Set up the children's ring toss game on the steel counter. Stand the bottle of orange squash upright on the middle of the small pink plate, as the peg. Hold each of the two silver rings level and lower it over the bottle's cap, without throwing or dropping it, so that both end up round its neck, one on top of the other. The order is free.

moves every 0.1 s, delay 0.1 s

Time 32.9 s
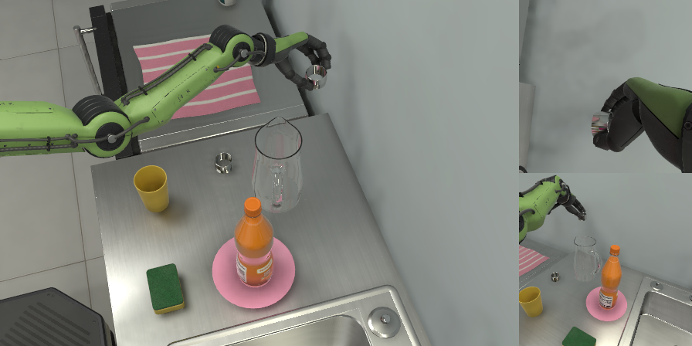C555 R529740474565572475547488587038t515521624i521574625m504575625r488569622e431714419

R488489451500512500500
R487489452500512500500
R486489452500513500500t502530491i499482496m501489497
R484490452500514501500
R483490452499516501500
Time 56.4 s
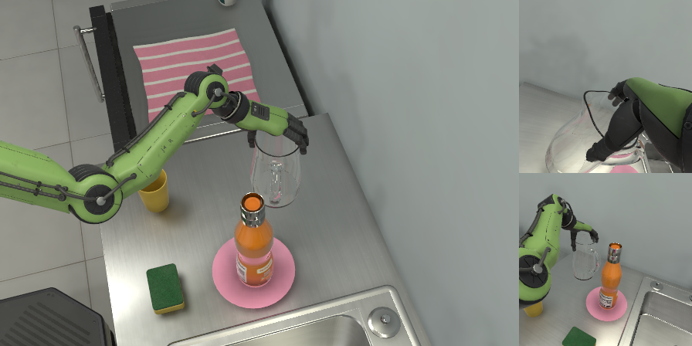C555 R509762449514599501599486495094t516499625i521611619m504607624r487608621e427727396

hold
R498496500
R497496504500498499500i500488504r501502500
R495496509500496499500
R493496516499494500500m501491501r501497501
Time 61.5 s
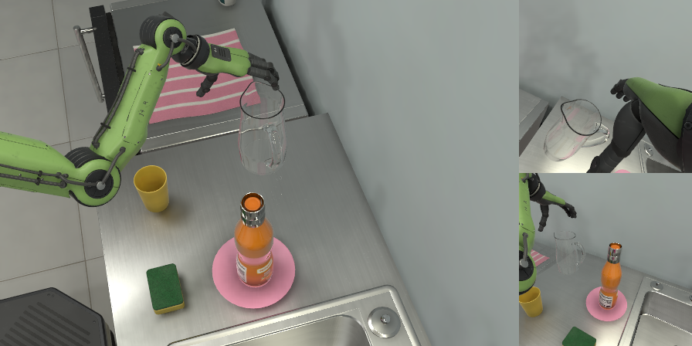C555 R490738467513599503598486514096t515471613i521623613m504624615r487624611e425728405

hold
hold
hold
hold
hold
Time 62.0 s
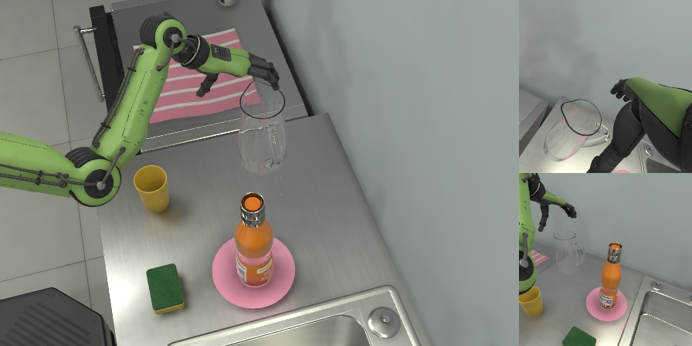C555 R490738467513599503598486514096t515471613i521623613m504624615r487624611e425728405

done
